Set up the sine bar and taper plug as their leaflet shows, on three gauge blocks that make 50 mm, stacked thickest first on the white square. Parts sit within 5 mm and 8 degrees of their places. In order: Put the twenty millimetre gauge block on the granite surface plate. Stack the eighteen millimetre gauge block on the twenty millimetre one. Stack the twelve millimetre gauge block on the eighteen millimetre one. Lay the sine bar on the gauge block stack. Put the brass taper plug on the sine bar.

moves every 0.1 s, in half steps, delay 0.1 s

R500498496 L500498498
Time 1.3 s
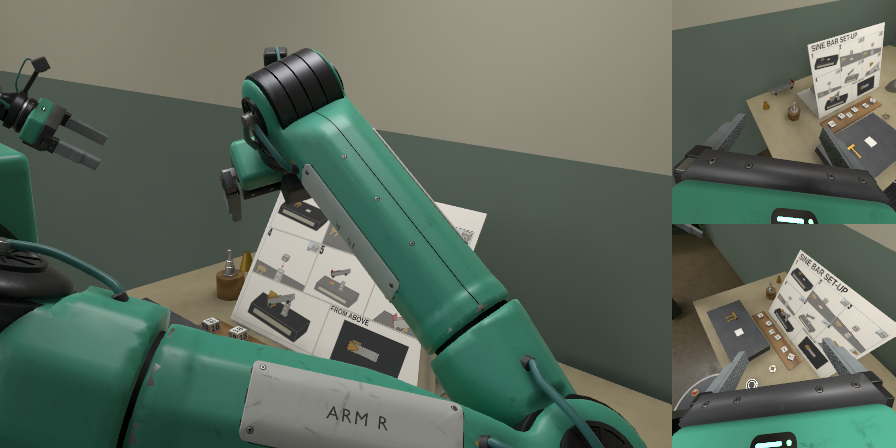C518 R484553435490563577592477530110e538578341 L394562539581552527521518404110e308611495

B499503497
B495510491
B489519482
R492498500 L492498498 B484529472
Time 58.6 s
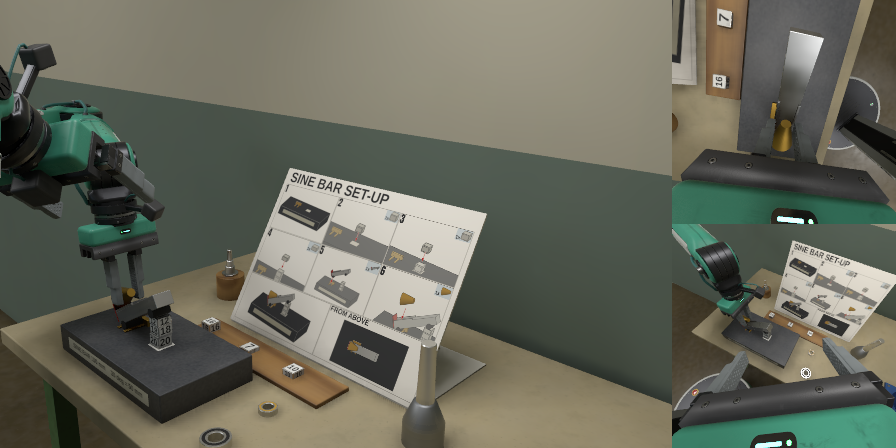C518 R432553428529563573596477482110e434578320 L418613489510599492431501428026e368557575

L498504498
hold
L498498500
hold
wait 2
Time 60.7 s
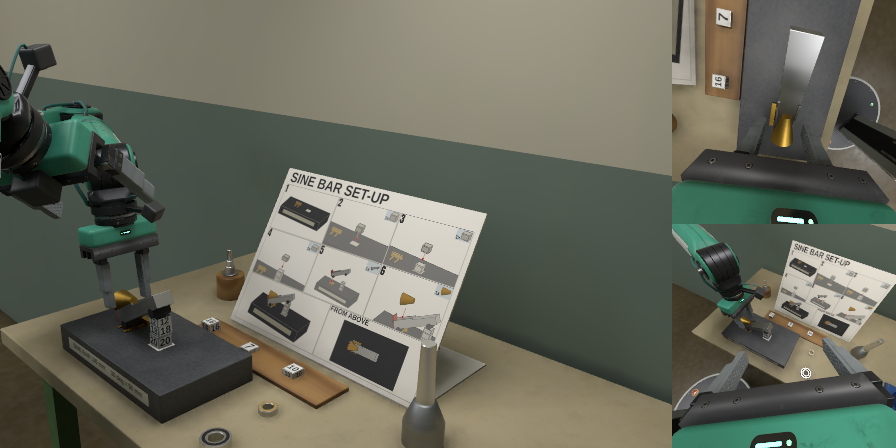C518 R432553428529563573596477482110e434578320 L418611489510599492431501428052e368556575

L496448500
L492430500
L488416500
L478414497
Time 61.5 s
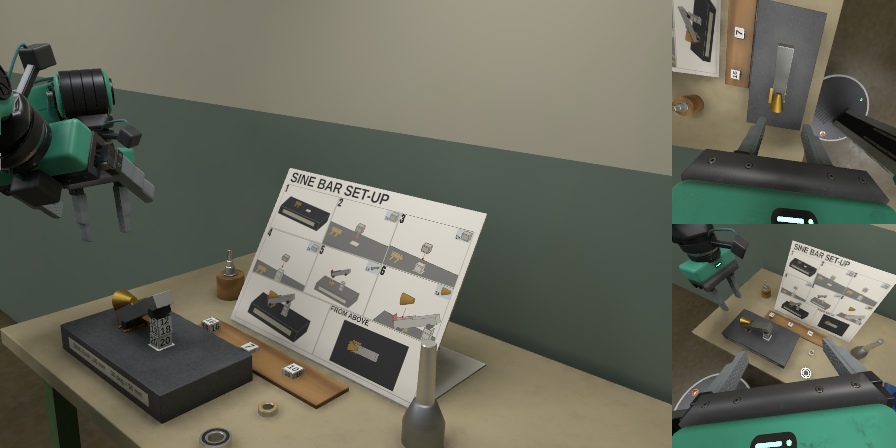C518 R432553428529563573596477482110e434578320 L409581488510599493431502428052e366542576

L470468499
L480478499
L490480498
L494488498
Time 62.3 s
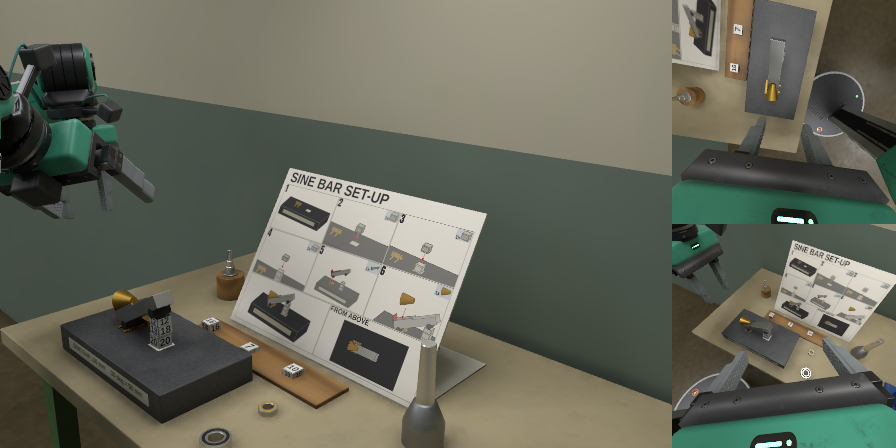C518 R432553428529563573596477482110e434578320 L405575488510599493431502428052e364539576

hold
hold
hold
hold
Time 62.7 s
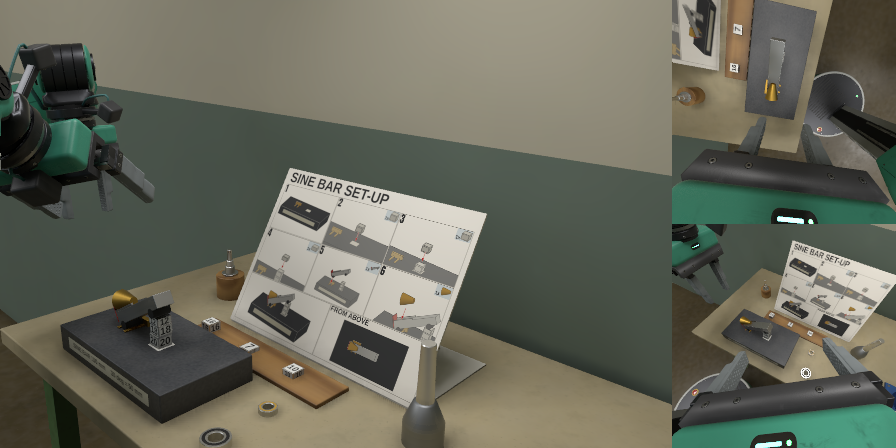C518 R432553428529563573596477482110e434578320 L405576488510599493431501428052e364539576

done
